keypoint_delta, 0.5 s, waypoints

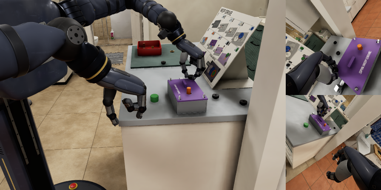R -47 280 449, 0 100 0, 90 0 43, 27, tips 15 17 124, 15 75 125, 6 43 74, -10 41 66, -21 39 59. L 171 336 821, 0 100 1, -92 -1 40, 15, tips 16 -31 124, 23 -60 125, 7 -61 125, -10 -41 57, -22 -41 52. Base. Camera 1286, -2 45 89, 100 4 0

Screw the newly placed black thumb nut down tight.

R500500500504500502496500498t500500500i500500500m500500500l500499499 L502499503523501501477500493t500483495i499508497m499509496r499498498l500500500 B500500500
